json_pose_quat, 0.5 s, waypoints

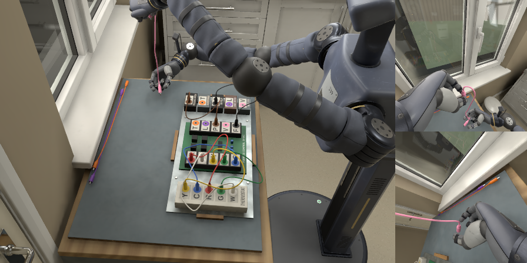R 668 -211 87, -4 100 -9, 95 1 -33, 18, tips 15 24 124, 15 71 125, 6 43 74, -10 40 66, -21 39 60. L 672 -170 413, -5 -60 -80, -99 14 -4, 0, tips 15 -37 124, 16 -59 126, 7 -45 63, -10 -43 56, -22 -42 51. Base. Camera 445 889 977, 5 -70 -71, -100 -8 1
{"right": {"position": [0.668, -0.211, 0.087], "rotation": [0.559, -0.591, -0.441, -0.380], "gripper": 0.018, "thumb": [0.015, 0.024, 0.124], "index": [0.015, 0.071, 0.125], "middle": [0.006, 0.043, 0.074], "ring": [-0.010, 0.040, 0.066], "little": [-0.021, 0.039, 0.060]}, "left": {"position": [0.672, -0.170, 0.413], "rotation": [0.227, 0.615, -0.721, 0.223], "gripper": 0.000, "thumb": [0.015, -0.037, 0.124], "index": [0.016, -0.059, 0.126], "middle": [0.007, -0.045, 0.063], "ring": [-0.010, -0.043, 0.056], "little": [-0.022, -0.042, 0.051]}, "base": [0.000, 0.000, 0.000]}

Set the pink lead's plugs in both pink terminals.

{"right": {"gripper": 0.008, "thumb": [0.015, 0.031, 0.124], "index": [0.015, 0.066, 0.125], "middle": [0.006, 0.044, 0.073], "little": [-0.022, 0.039, 0.060]}, "left": {"thumb": [0.016, -0.047, 0.121], "index": [0.018, -0.049, 0.123], "middle": [0.007, -0.045, 0.064], "little": [-0.021, -0.041, 0.051]}}
